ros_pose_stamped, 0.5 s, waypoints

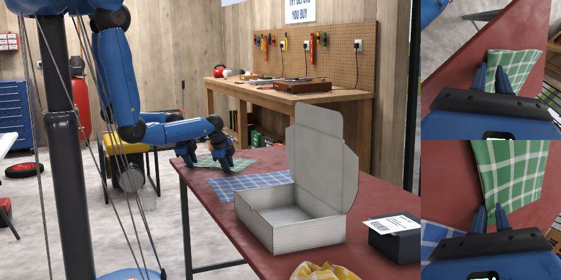R 495 -57 22, 34 33 -88, 62 62 48, 23. L 375 66 23, 34 34 -88, 62 62 48, 23. Base. Camera -41 -1682 527, 27 94 -22, 96 -29 -5
right_pose: {position: {x: 0.4954, y: -0.0568, z: 0.0217}, orientation: {x: 0.373, y: 0.894, z: 0.227, w: 0.095}}
right_gripper: {position: 0.0232}
left_pose: {position: {x: 0.3750, y: 0.0665, z: 0.0229}, orientation: {x: 0.373, y: 0.894, z: 0.229, w: 0.093}}
left_gripper: {position: 0.0231}
base: {forward: 0.0000, left: 0.0000, turn_left: 0.000}

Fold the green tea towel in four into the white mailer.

right_pose: {position: {x: 0.4947, y: -0.0572, z: 0.0224}, orientation: {x: 0.373, y: 0.894, z: 0.227, w: 0.095}}
left_pose: {position: {x: 0.3737, y: 0.0667, z: 0.0237}, orientation: {x: 0.373, y: 0.894, z: 0.229, w: 0.093}}
base: {forward: -0.0001, left: 0.0000, turn_left: 0.000}
